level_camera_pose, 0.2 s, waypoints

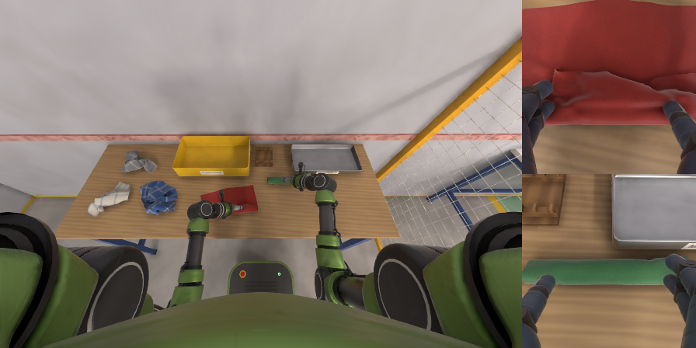R 181 781 468, 1 77 64, 99 -7 7, 118, tips 0 -68 146, 12 67 147, -12 67 147. L -171 841 317, -6 93 37, 99 3 10, 119, tips 0 69 146, 12 -67 147, -12 -67 147. Base. Head 0 58. Camera 881, 0 85 53, 100 0 0
R545695367501577564599493507118t500500500i500500500m500500500 L457710329494593537599503510119t500500500i500500500m500500500 B500500500 E500500

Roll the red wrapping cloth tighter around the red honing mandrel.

Rt500500501i500500499 L457711327492593536599504514117t500498500i500501500m500501500
